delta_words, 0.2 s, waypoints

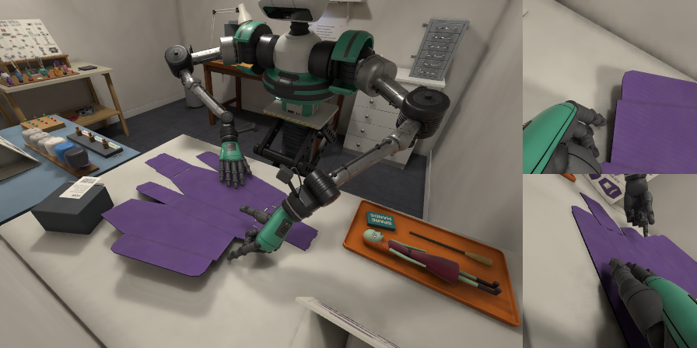R -75 530 685, 5 97 -26, 16 -26 -95, 30, tips 55 104 74, 27 143 97, 4 154 101, -18 144 98, -39 121 88. L -44 444 369, -77 49 41, 20 -43 88, 71, tips 15 12 123, 15 -105 124, 6 -43 74, -10 -40 66, -21 -39 59. Base. Camera 1272, 2 59 81, 100 -3 0

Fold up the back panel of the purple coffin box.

R left 1 down 6 away 3 tipaway 2 cw 1 close 15i500495504m500489511r501497504l499502497 L left 5 up 49 away 38 tipnear 3 cw 7 tipright 1 close 1t500499500i500501500m500500500r500500500l500500500 B500500500
